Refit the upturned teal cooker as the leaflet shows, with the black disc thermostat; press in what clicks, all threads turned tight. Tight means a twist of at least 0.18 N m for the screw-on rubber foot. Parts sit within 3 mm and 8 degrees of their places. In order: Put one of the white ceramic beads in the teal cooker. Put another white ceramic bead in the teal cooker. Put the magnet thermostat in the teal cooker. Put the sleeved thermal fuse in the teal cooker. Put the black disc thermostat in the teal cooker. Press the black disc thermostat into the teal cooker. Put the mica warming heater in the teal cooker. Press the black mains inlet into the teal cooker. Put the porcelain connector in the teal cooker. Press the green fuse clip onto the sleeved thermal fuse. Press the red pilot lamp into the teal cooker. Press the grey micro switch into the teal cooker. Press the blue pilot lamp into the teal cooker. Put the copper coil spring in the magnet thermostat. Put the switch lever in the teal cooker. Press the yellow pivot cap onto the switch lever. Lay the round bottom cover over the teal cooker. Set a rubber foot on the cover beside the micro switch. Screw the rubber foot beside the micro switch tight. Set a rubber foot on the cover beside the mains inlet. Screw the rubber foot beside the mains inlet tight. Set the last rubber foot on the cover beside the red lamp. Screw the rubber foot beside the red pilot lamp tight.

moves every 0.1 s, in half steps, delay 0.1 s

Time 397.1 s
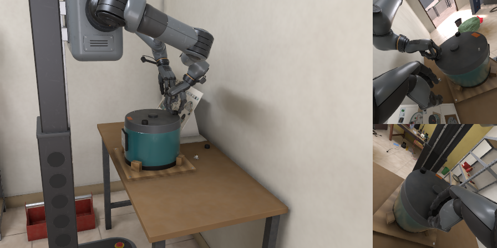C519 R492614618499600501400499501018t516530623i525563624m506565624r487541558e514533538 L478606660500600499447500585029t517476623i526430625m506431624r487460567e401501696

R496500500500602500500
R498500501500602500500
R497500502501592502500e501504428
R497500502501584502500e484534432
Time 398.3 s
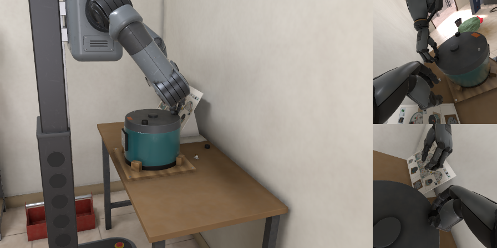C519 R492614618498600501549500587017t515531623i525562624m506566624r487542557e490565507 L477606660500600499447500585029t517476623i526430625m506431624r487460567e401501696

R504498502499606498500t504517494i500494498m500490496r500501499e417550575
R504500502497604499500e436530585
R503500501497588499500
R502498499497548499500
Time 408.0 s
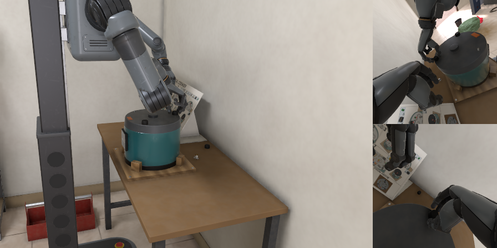C519 R492614618499600500584501554027t516525623i525568624m506569625r487540565e483570516 L477606660500600499447501585029t517476623i526430625m506431624r487460567e401500696

R500498496501396502500i500501500r500500502
R498498497501396502500
R499498498501396502500e588406481
R499498498501398502500
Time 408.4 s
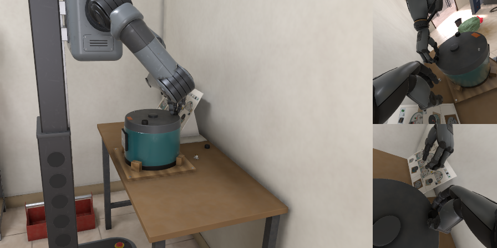C519 R491614618499600500520500598028t516525623i526569624m506569625r487540566e501554507 L477606660500600499447501585029t517476623i526430625m506431624r487460567e401500696

R502498499501410502500
R503498498501420502500
R503498498501424502500
R504498500500428500500
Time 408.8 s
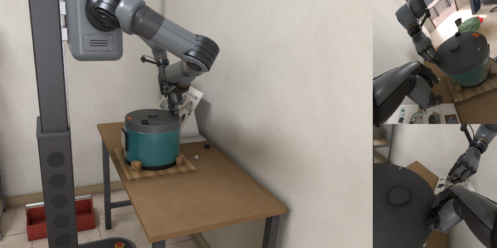C519 R491614618499600501457499590028t516525623i526569624m506569625r487540566e516531516 L478606660500600499447500585029t517476623i526430625m506431624r487460567e401500696

R504498500500432500500
R502498499498426501500
R500498500498412501500
R498498501499398503500
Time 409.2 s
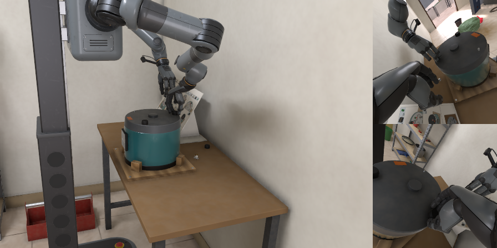C519 R491614618500600501420499560028t516525623i526569624m506569625r487540566e518524526 L477606660500600499447500585029t517476623i526430625m506431624r487460567e401500696

R499498503499396503500
R499498503500396500500e474506593
R499498503499396498500
R501498502497394499500
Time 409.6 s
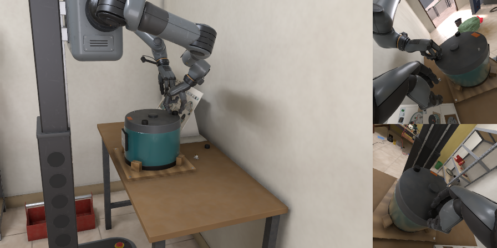C519 R492614618498600502403499476028t516525623i526569624m506569625r487540566e512529548 L477606660500600499447500585029t517476623i526430625m506431624r487460567e401501696

R501500502497394499500e458492582
R500500500499414498500
R500498500499454498500
R500498500499486498500
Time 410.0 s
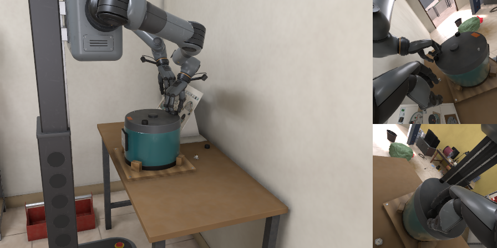C519 R491615618498600501432499427028t516525623i526569624m506569625r487540566e506528560 L477606660500600499447501585029t517476623i526430625m506431624r487460567e401500696

hold
Rt500504500i500497500m500495500
Rt500505500
Ri500497500m500495500
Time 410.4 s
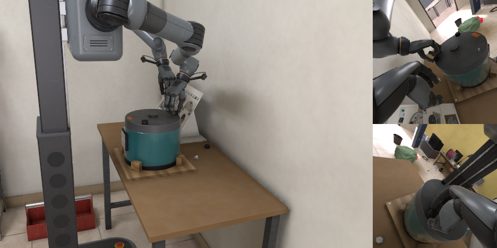C519 R492615618498600501434500425023t516527624i525567624m506566625r487540566e506528561 L478606660500600499447500585029t517476623i526430625m506431624r487460567e401501696

Rt500499500i500497501m500499500
Ri500497501
Ri500495500
Rt501507499i500498499m500496499
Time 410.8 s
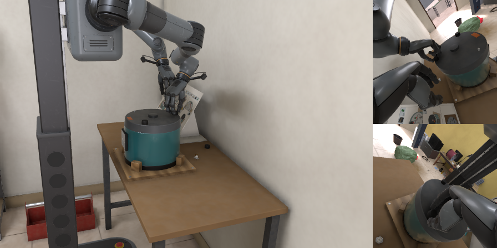C519 R491614618498600501434500425022t516526624i525564625m506565625r487540566e506528561 L477606660500600499447500585029t517476623i526430625m506431624r487460567e401501696

Rt501514497i500495498m500493497r500500497
Rt502519495i499493497m500491496
Rt501513496i500494498m500493497r500500497
Rt501513496i499493498r500500497
Rr500500497
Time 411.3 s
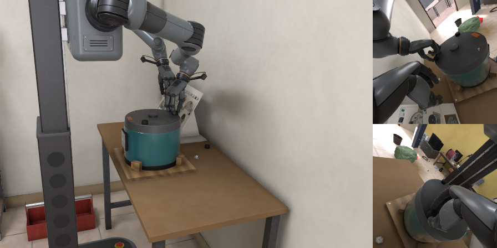C519 R492614618498600501434500425018t517529623i525564624m506564624r487540563e506528561 L477606660500600499447501585029t517476623i526430625m506431624r487460567e401501696

R499500498500516500500m500493498r500500497
R499500498500556500500e520502465
R498500497501590502500r500501497
R498500497501602502500e537506421
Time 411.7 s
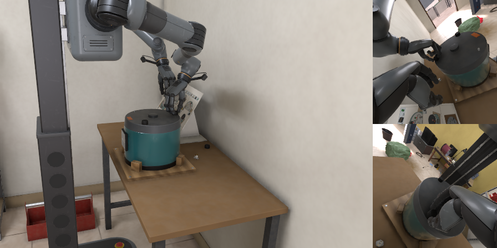C519 R491614618499600501415500447018t516529623i525563624m506564625r487540560e510529553 L477606660500600499447501585029t517476623i526430625m506431624r487460567e401501696

R498500497501602502500t502515496m500493497
R496502498501604502500t503517496m500492497r500501499e532496410
R496502498500604500500t503519495i499492498m500491497
R497502499500602500500t503520494m500491496r500501499
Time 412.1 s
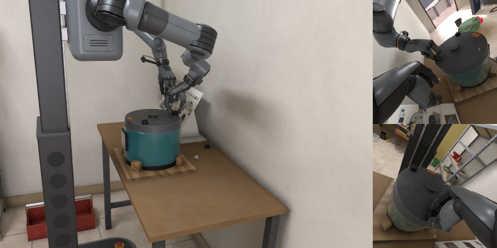C519 R491614618499600501403499522018t516529623i525563624m506564624r487542557e516528534 L477606660500600499447500585029t517476623i526430625m506431624r487460567e401501696

R497502499500598500500r500501499
R497502499503582501500i499492497m500490496e512470452
R494502499503568501500e502498451
R493502500501564502500e486544442
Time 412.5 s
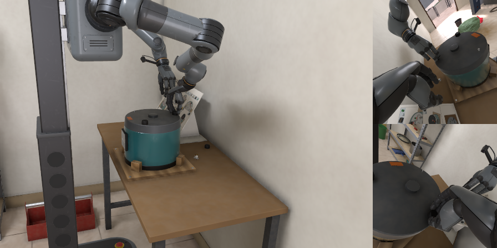C519 R491614618499600501438499579017t515530623i525563624m506564625r486543556e519524522 L477606660500600499447501585029t517476623i526430625m506431624r487460567e401500696

R493502500500568500500
R493500500500570500500
R494500502500576500500t506519494
R494502502502588499500
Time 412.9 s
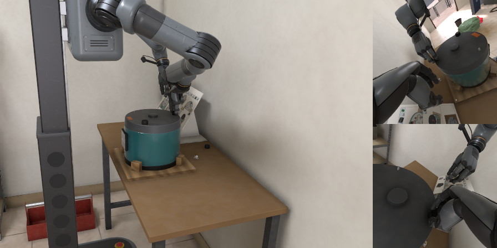C519 R491614618498600500479499598017t514530623i525562624m506564625r486543556e513537512 L478606660500600499447501585029t517476623i526430625m506431624r487460567e401501696

R495500503501600497500
R495500503499604498500
R495500503499604498500e414586537
R496500505501602497500
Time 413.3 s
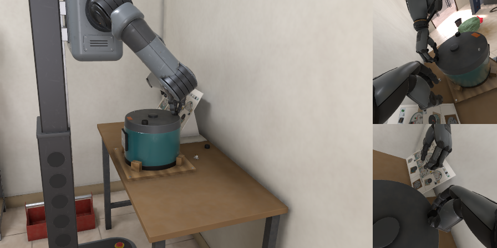C519 R492614618497600501558501581017t516530623i525563624m506564625r486543556e491564510 L478606660500600499447500585029t517476623i526430625m506431624r487460567e401500696

R498500504499602498500e421558570
R498500504499604498500e428544584
R498500504499586498500e447526577
R497498502499548498500
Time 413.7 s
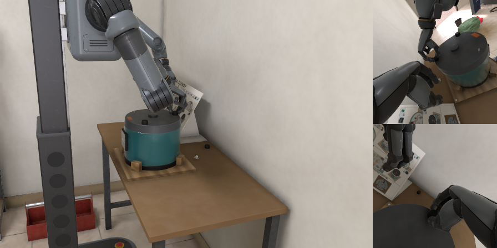C519 R492614618498600501598502518017t516530623i525563624m506564625r486543556e477574525 L477606660500600499447500585029t517476623i526430625m506431624r487460567e401501696

hold
hold
hold
Rt502511497i500495499m500494498
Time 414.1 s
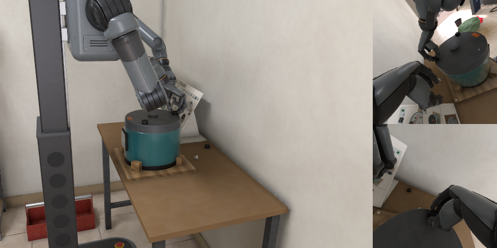C519 R493615618498600501600502505017t517530623i525564624m506564625r486543556e475574527 L478606660500600499447500585029t517476623i526430625m506431624r487460567e401501696

Rt500502500i500499500m500499500
Rt500499500i500501500m500501500
R497500502t500499500i500501500m500501500
Rt500498500i500501500m500502500
Rt500497500i500502500
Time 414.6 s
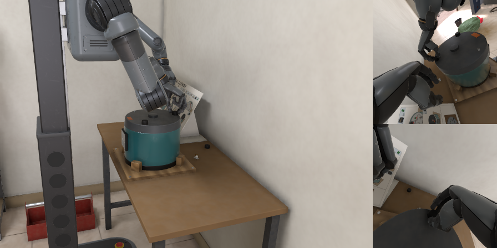C519 R492614618498600501600502505022t516528623i525566625m506567625r486543556e475574527 L477606660500600499447500585029t517476623i526430625m506431624r487460567e401501696

Ri500503500m500502500
Rm500502499
Ri500500499
hold
Ri500499500m500499500
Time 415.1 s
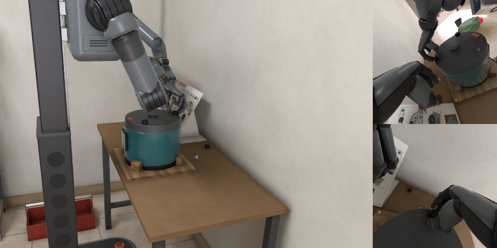C519 R492615618498600501600502506026t516526623i525567624m506570624r486543556e475574527 L477606660500600499447501585029t517476623i526430625m506431624r487460567e401501696

Rt500499500r500499502
R500500500500484500500i500501500r500498504
R500500500500444500500r500499504e546480453
R501500497500410500500
R500500496500398500500
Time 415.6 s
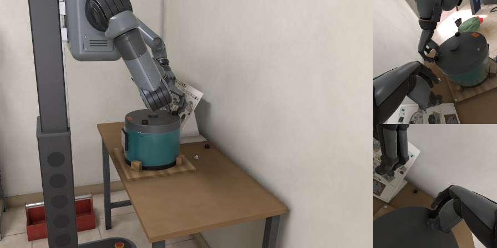C519 R492614619499600500591501542027t516525623i525568624m506569625r487541560e484570519 L477606660500600499447501585029t517476623i526430625m506431624r487460567e401500696

R500500496500396500500r500500501e578438433
R498498497501398502500t501500500i500500501r500499503
R501498497501398502500r500499503
R499500498500396500500r500499503e584398491
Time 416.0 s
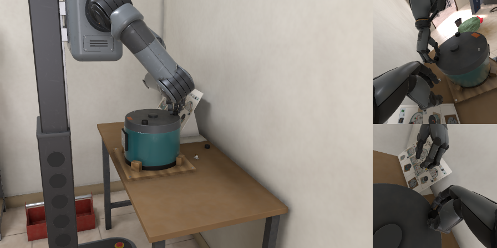C519 R491614618499600500534500594028t517525623i525569625m506569625r487540563e500555507 L477606660500600499447501585029t517476623i526430625m506431624r487460567e401501696

R501498497501402502500r500500502
R503498498501416502500r500500502
R503498498501426502500
R503498498498432501500i500501500r500500501
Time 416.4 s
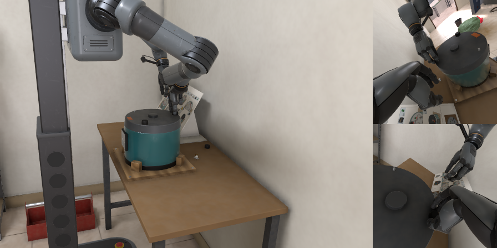C519 R490614618499600501474499597027t517525623i525568625m506569625r487540565e513538511 L478606660500600499447500585029t517476623i526430625m506431624r487460567e401500696

R507498500500438500500r500500501e526422566
R506498501500440500500e508470545
R498498501498440501500e495514529
R499498498498424501500e486542538
